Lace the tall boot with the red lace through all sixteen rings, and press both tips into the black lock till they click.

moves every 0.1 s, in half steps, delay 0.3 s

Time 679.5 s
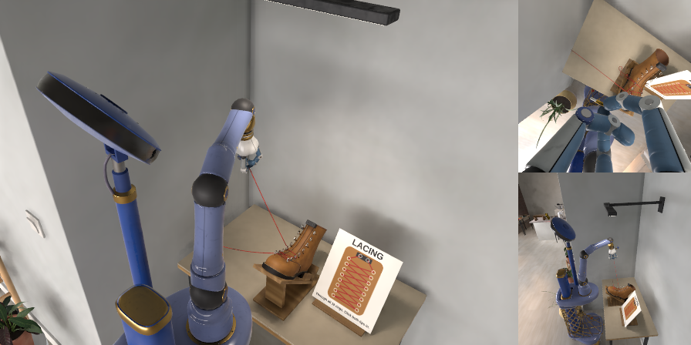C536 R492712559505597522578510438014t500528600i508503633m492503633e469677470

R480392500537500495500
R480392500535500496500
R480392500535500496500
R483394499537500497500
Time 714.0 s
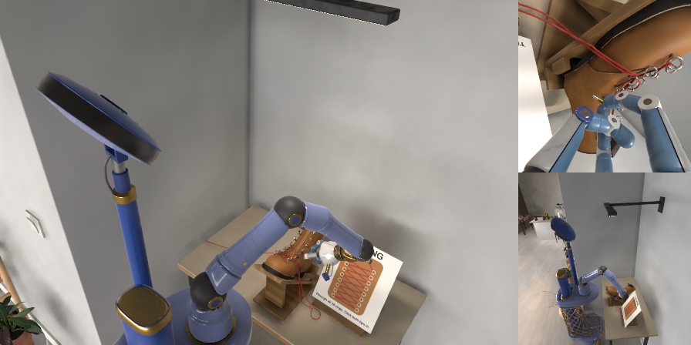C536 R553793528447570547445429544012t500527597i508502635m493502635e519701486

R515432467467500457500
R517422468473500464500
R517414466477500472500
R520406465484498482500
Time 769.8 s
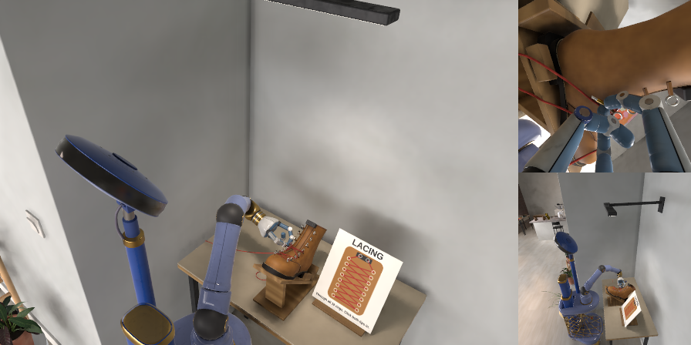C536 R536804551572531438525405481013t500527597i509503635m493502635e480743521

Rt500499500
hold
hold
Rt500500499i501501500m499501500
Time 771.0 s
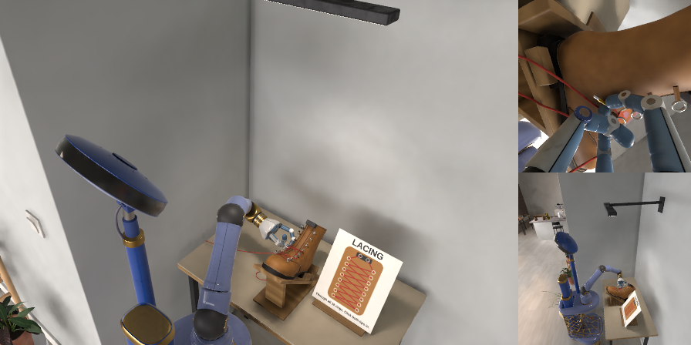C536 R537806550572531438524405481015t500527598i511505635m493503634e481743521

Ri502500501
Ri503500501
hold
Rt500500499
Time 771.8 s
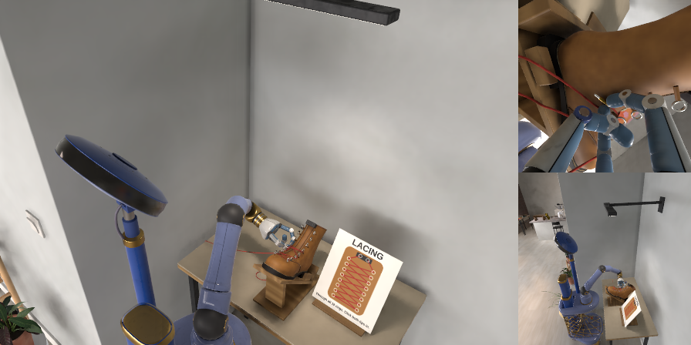C536 R536806550572531438524405481015t500526597i512505635m493503634e480743521

Rt500499500
Rt500499500
hold
hold
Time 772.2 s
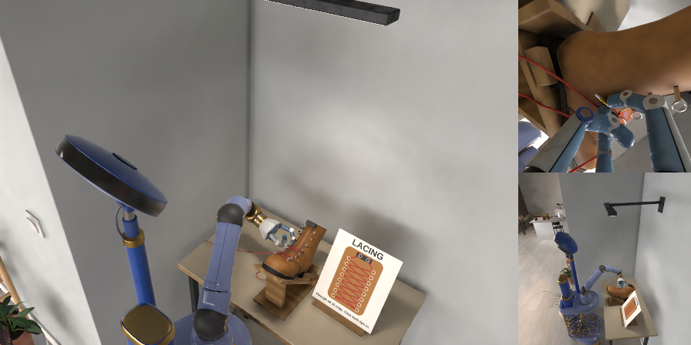C536 R536806550572531438525405481015t500526597i512506635m493503634e480743521

Rt500500499
hold
hold
Rt500501501i501501500m501500500
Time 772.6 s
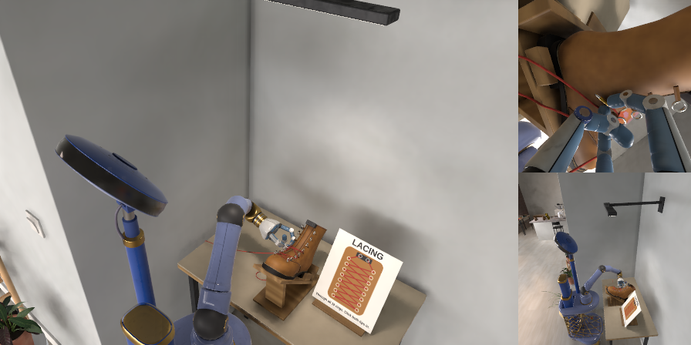C536 R536806550572531438525405481015t500526597i512506635m493503634e480743521

Rm498502502
Ri501502501m498502501
Rt500500501m498502501
Ri501502501
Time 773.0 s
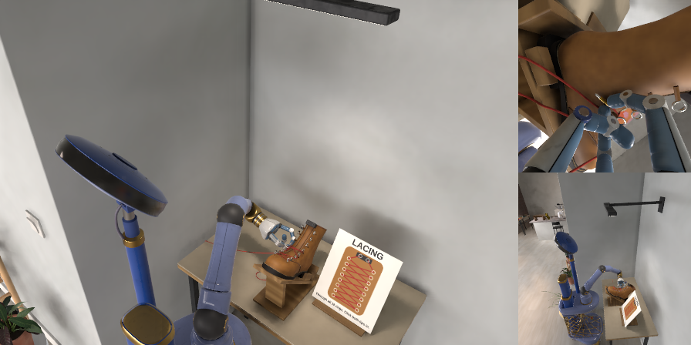C536 R536806550572531438524405481016t500527598i513506635m494503634e481743521

Rt500499500
Rt500499500
hold
Rt500500499
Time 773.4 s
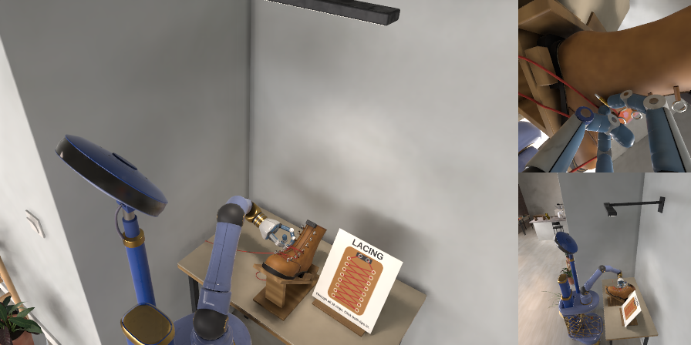C536 R537806550572531438524405481016t500526598i512507635m493503634e481743521

Ri502502501
hold
Rt500501500
Rt500501501i502501501
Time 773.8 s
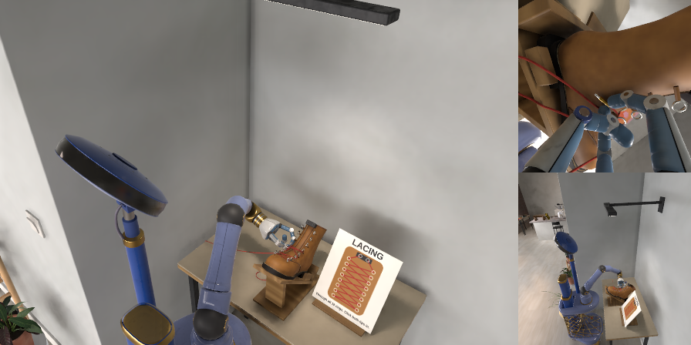C536 R537806550572531438524405481016t500526597i513507635m493503634e481743521

R498496499t500478528i495497497m498502499
R492494503t500459534i499500497m493505499
R486492507i502501497m490506498
R485492509m493504500
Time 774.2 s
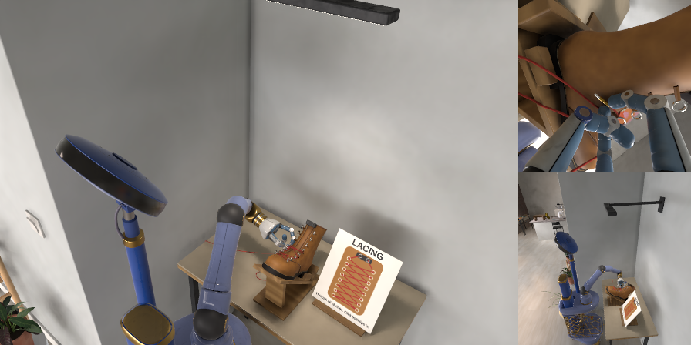C536 R536805550572531438524405481015t500524603i513507635m493504633e480743521

R489494506t500488505i503502500
Rm500500501
R499498502
hold
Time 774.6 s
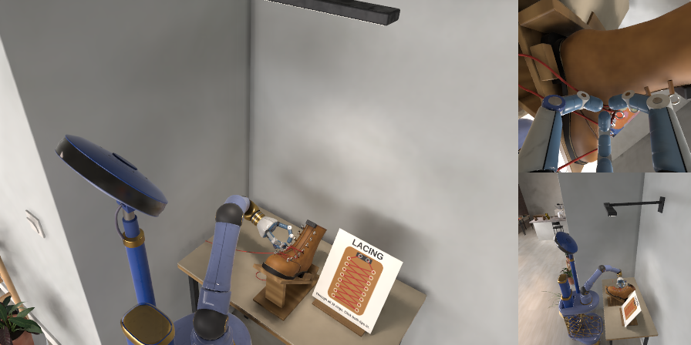C536 R534804551572531438525405481017t500485632i514508632m484509633e479743521

R500500500
Rt500505502
Rt500504504
Rt500507499
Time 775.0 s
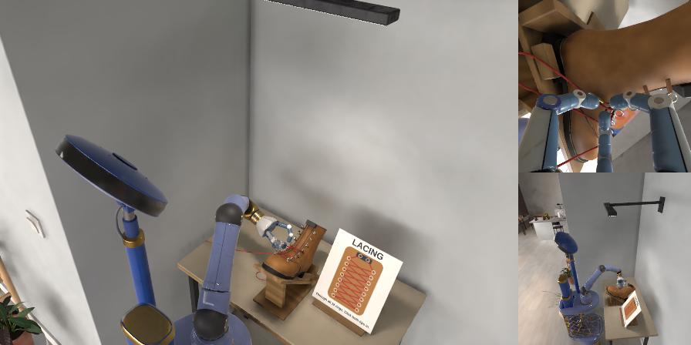C536 R534804551572531438525405481018t500483633i515508632m485509633e479743521

Rt500510495
Rt500510495
Rt500510495
Rt500509494
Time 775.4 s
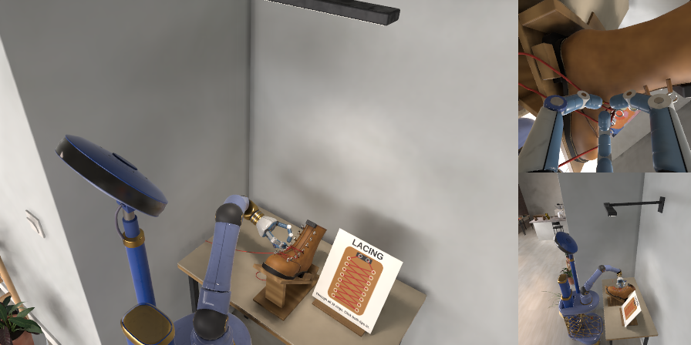C536 R534804551572531438525405481012t500492632i515508632m485509633e479743521

Rt500509494
Rt500509493
Rt500509493
Rt500508493
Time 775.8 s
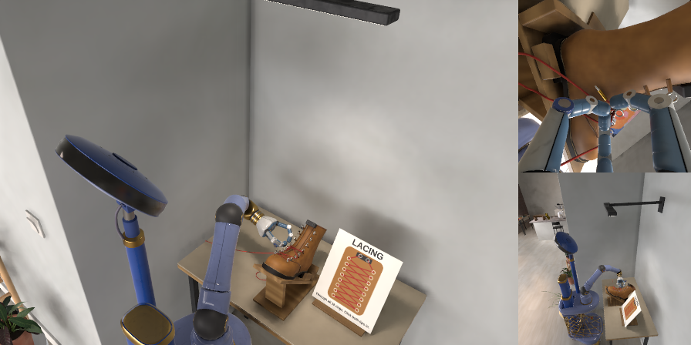C536 R534804551572531438525405481009t500504625i515508632m485509633e479743521

Rt500508492
Rt500508492
Rt500507492
Rt500507492
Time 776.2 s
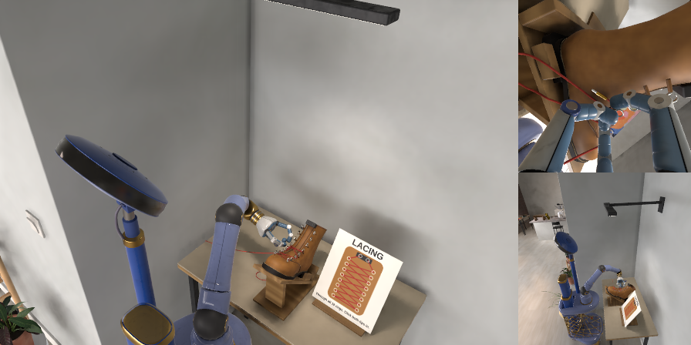C536 R534804551572531438525405481015t500513618i515508632m485509633e479743521

Rt500506491
Rt500506491
Rt500506491
R508504497t500504494
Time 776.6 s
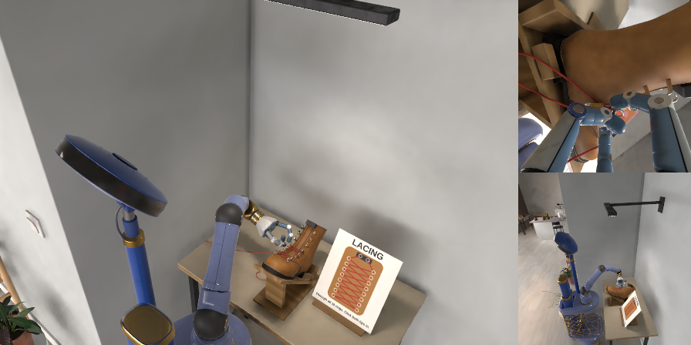C536 R534804551572531438525405481022t500523606i515508632m485509633e479743521

R516508494
R517510492t500501499
R515508491t500500501
Rt500500502
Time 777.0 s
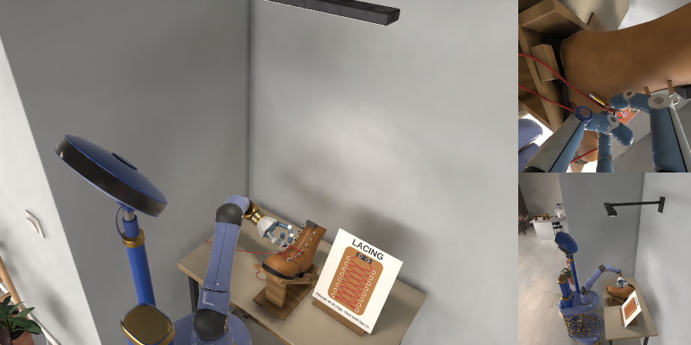C536 R536805551572531438525405481025t500527599i515508632m485509633e480743521

R503500497t500500501
Rt500500498
Rt500499498
hold
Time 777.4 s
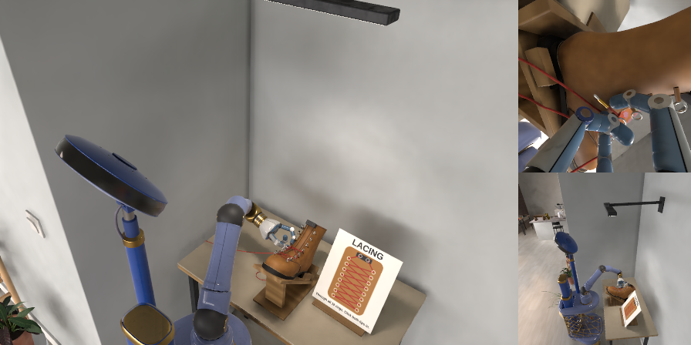C536 R537806550572531438524405481025t500527600i515508632m485508632e480743521

Rt500499499
Rt500500499
Rt500501500
hold
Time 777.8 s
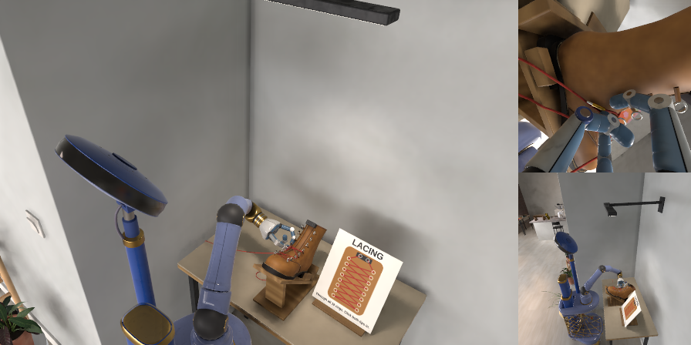C536 R537806550572531438524405481024t500526598i515508632m485508632e480743521

Rt500501501
R503502499t500501502
R503504497
Rt500499499
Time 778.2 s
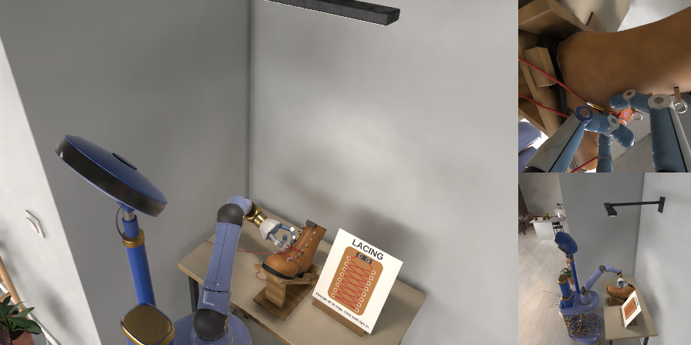C536 R537806550572531438524405481025t500527598i515508632m485508632e480743521

R506502496t500499499
hold
Rt500499499m499500501
Rt500500499
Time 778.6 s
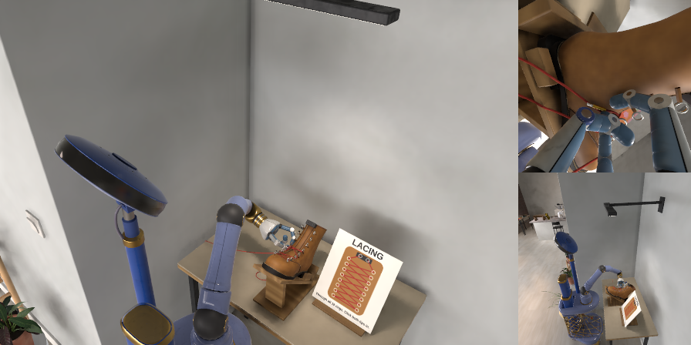C536 R537806550572531438524405481025t500527599i515508632m486509632e480744521

hold
Rt500501501
hold
Rt500500502
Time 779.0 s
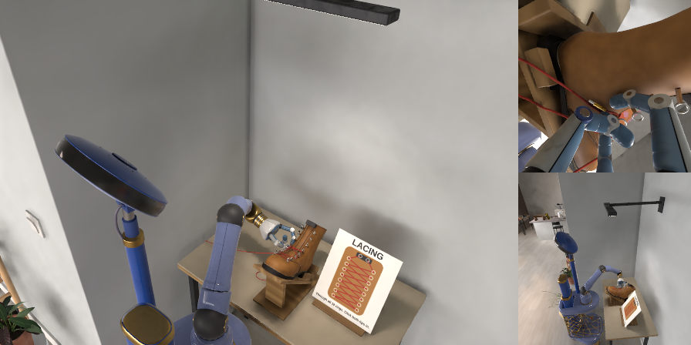C536 R537806550572531438524405481025t500527598i515508632m485509631e481744521

hold
Rt500499498
Rt500499498
R503500499
